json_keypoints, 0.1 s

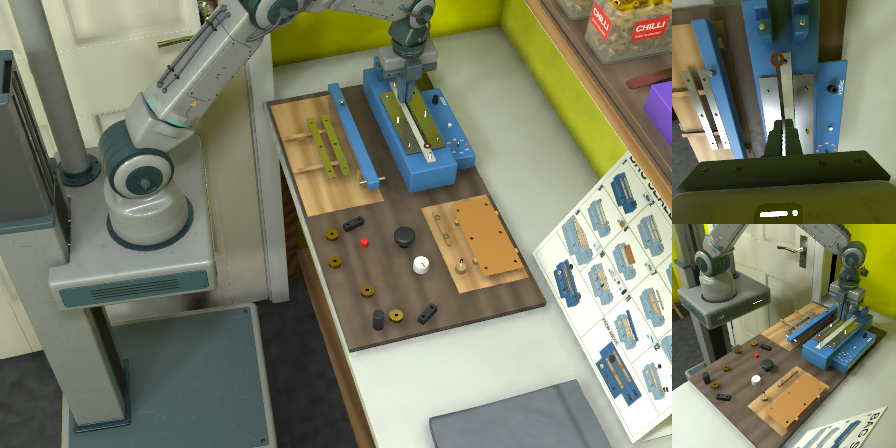R 601 202 126, -1 -1 -100, 99 10 -1, 4. Camera 217 -1179 1383, 11 64 -76, 98 -17 0
{"arm": {"points": [602.3, 202.7, 245.9, 589.3, 200.8, 126.0, 613.0, 203.3, 125.8]}}

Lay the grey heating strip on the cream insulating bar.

{"arm": {"points": [609.4, 202.7, 231.9, 599.2, 201.1, 111.9, 619.1, 203.2, 111.9]}}
